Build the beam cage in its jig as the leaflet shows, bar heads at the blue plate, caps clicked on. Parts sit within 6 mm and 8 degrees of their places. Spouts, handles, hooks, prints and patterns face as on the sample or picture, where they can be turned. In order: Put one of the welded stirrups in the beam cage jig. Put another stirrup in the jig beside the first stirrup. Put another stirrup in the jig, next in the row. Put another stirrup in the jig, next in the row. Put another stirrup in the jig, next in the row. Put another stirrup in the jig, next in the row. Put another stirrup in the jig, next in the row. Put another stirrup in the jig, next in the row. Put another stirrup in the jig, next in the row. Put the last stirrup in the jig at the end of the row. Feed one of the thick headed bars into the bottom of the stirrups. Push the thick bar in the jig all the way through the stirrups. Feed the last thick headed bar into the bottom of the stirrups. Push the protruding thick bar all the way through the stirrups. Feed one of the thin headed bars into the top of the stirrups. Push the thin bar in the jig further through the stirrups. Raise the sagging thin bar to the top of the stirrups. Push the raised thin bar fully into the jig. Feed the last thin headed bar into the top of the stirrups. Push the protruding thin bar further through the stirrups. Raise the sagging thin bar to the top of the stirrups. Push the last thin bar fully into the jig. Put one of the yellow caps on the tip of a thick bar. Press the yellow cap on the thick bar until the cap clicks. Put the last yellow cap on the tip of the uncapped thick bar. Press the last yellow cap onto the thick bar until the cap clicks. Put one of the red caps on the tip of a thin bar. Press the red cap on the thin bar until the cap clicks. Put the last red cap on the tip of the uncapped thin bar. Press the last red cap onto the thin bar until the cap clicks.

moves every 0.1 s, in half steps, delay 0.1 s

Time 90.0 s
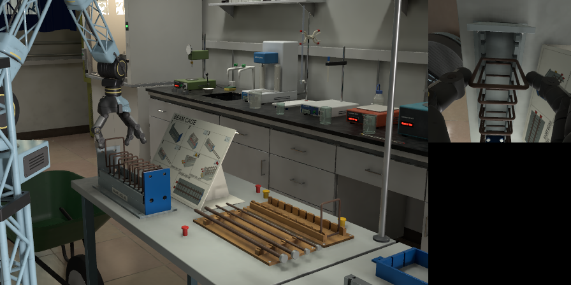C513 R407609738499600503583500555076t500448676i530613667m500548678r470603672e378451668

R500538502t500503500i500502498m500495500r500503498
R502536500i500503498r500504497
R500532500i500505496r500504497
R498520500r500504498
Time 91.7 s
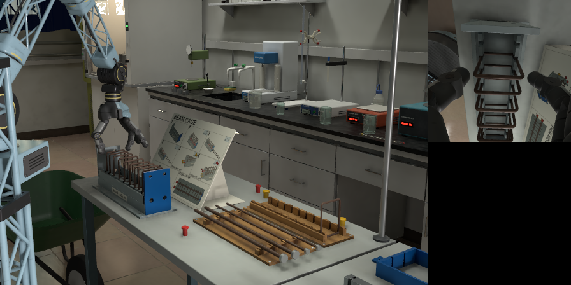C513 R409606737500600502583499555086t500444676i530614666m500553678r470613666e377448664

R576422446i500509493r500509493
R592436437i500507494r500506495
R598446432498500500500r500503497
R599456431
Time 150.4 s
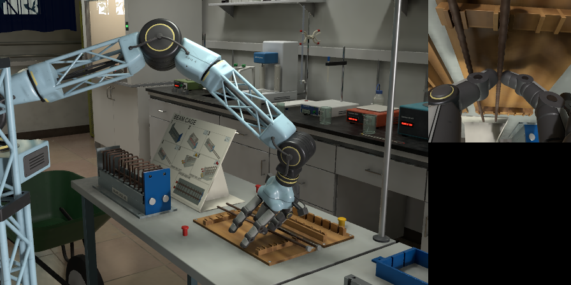C513 R538643614478592533417500445001t500486674i530605671m500511676r470603672e464512622

R495464497500500502500i500494503r500493503
R491456496i500494503r500495502
R482452489501500504500
R473448483501500504500
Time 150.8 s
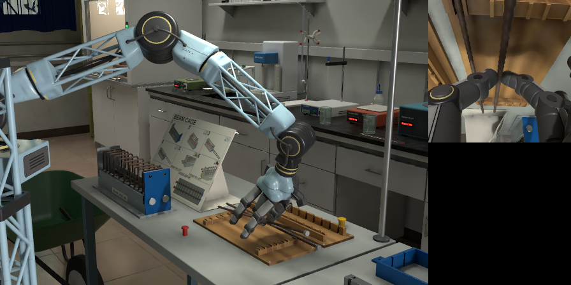C513 R537635613477592533417499445001t500486674i530598675m500511676r470595676e462507622

R461448476501500506500i500497501
R452450470499500508500
R443458465499500508500
R436464463499500508500
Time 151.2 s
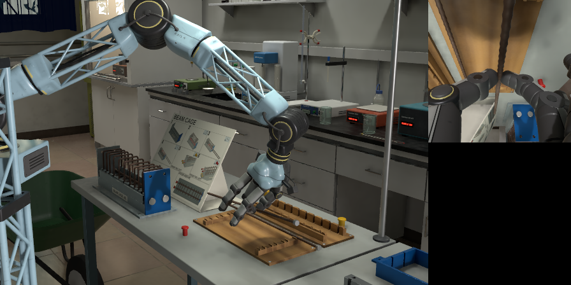C513 R528624607474591533417496445001t500486674i530594676m500511676r470595676e458497621

R432472461500500510500
R429476464500500510500
R427484468499500508500
R426488473499498508500
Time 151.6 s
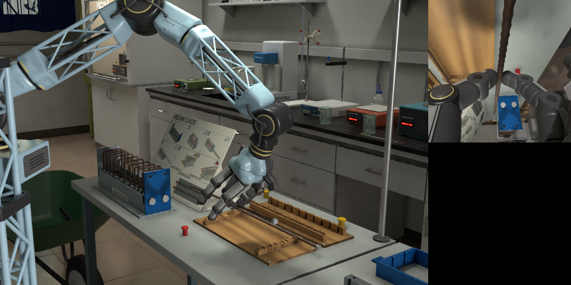C513 R511618599468589533417491446001t500486674i530594676m500511676r470595676e451485620

R433492477499498508500
R442496484
R454498490499500506500
R462500495
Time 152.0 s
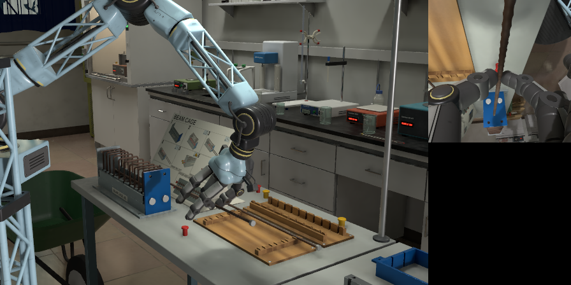C513 R499617595465588533417488445001t500486674i530594676m500511676r470595676e448481619

R477502498
R488502500
hold
R498500500
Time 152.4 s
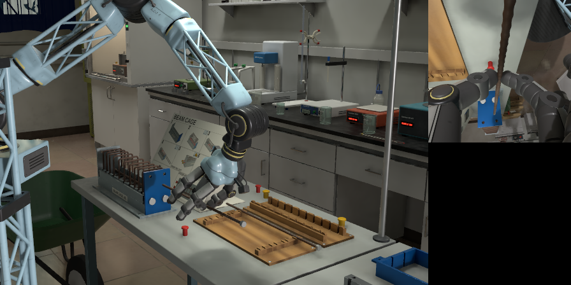C513 R494617595464587533417486445001t500486674i530594676m500511676r470595676e447479620

hold
hold
R488494514
R476490527
R468488536
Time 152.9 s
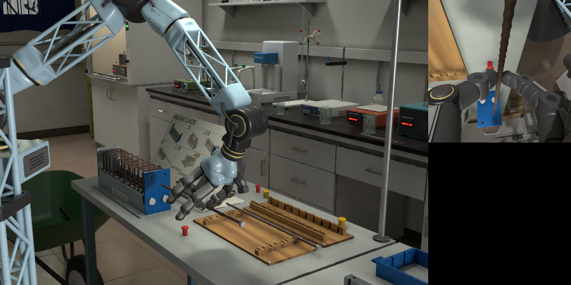C513 R493617597464587533418486445001t500486674i530594676m500511676r470595676e445477622

R466490537
R471490534
R477492529
R482494522
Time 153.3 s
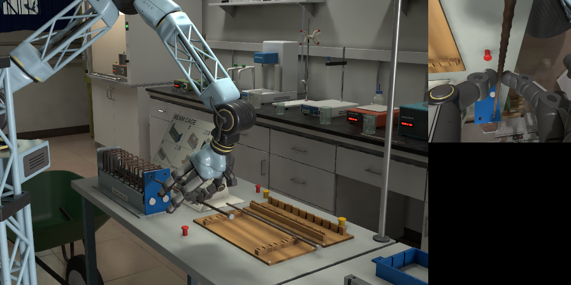C513 R486615604464587532417486445001t500486674i530594676m500511676r470595676e440472626

R487498517
R488500514
R490498514
R494498509
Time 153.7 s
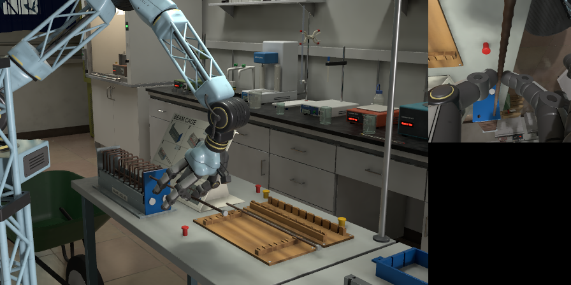C513 R483615608464587532417486445001t500486674i530594676m500511676r470595676e438471627

hold
R500500500502500502500
hold
hold
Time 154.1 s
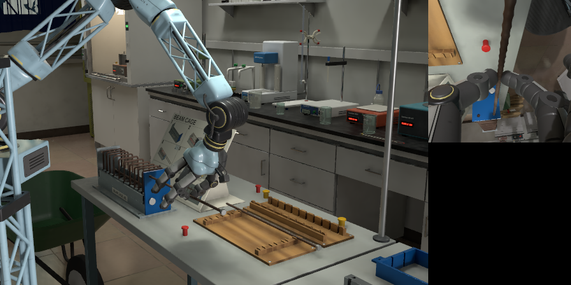C513 R482615609463587533418486445001t500486674i530594676m500511676r470595676e438471627

R495502515500498500500
R489506528502496502500
R486506537502496502500
R484504537502498502500
